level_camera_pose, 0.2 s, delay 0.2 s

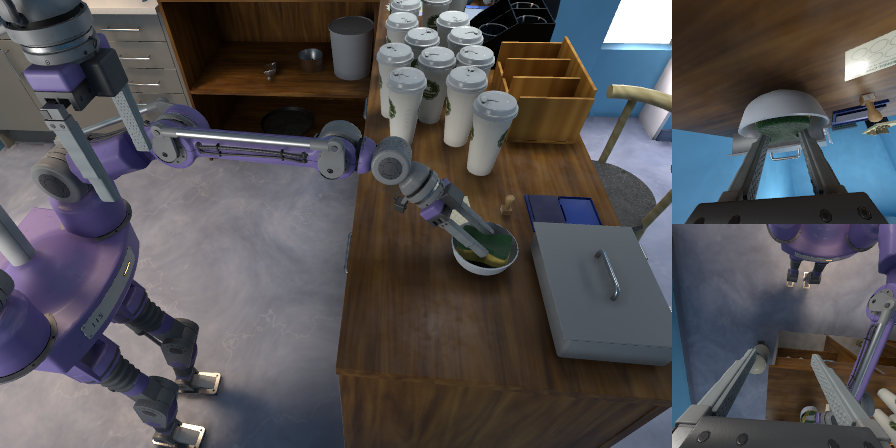R -262 310 390, 0 100 0, 12 0 99, 80. L 255 629 525, 74 60 -30, 41 -4 91, 42. Camera 689, -3 74 68, 100 4 0
R435578348500600500512500599080 L564657381574560470541496591042

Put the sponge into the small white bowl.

L564658381573561470541496591077
